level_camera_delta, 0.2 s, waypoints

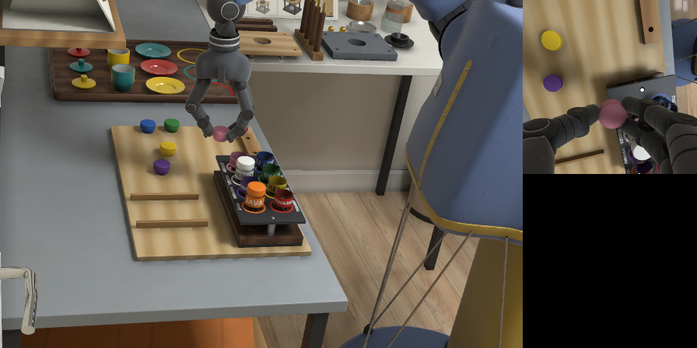R 23 817 1609, 7 100 -3, 100 -7 -4, 25, tips 0 -23 176, 15 24 178, -15 23 178. Base. Camera 960, 7 49 87, 99 -13 0

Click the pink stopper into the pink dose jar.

R531494479500476500485t500515495i500489496m500489496 B500500500
